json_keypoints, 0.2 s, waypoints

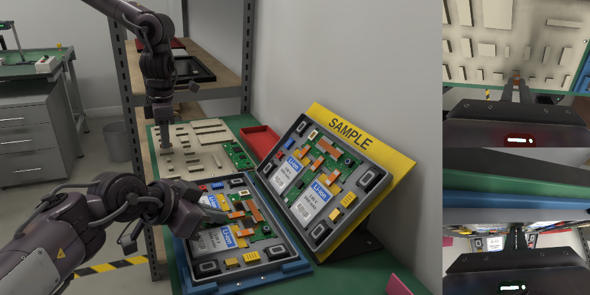R 471 55 17, 77 26 -58, -30 95 3, 2. L 410 364 29, 0 0 -100, 0 -100 0, 13. Base. Camera 358 -368 399, 24 85 -47, 96 -28 0
{"right": {"points": [378.3, 24.5, 86.4, 474.4, 44.6, 16.4, 467.8, 65.7, 17.0]}, "left": {"points": [410.2, 363.6, 149.3, 410.2, 347.2, 29.3, 410.2, 380.0, 29.3]}, "base": [0.0, 0.0, 0.000]}

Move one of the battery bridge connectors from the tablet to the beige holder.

{"right": {"points": [377.7, 25.0, 69.4, 471.9, 41.2, -4.4, 464.0, 66.3, -4.3]}, "left": {"points": [411.1, 367.9, 135.6, 411.1, 358.2, 15.6, 411.1, 378.2, 15.6]}, "base": [-0.1, 0.1, 0.000]}
